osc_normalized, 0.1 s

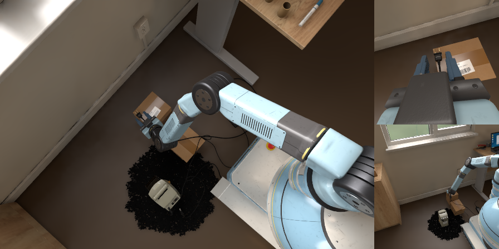R 838 216 256, 79 -7 -62, -9 -100 0, 40. Camera 538 281 1764, 7 -12 -99, -76 -65 2

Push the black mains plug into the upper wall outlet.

[0.023, -0.001, -0.033, 0.000, 0.000, 0.000, 0.15]
